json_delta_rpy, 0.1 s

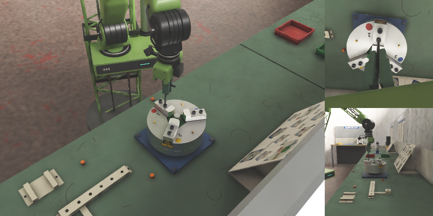R 733 100 197, 0 0 -100, -75 66 0, 5. Base. Camera 1393 -103 838, -67 19 -72, 25 97 2

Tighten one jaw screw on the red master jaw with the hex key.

{"arm": {"position": {"x": -0.4, "y": 0.3, "z": 0.2}, "rotation": {"roll": 0.0, "pitch": 0.0, "yaw": 8.8}, "grip": 0.00}}
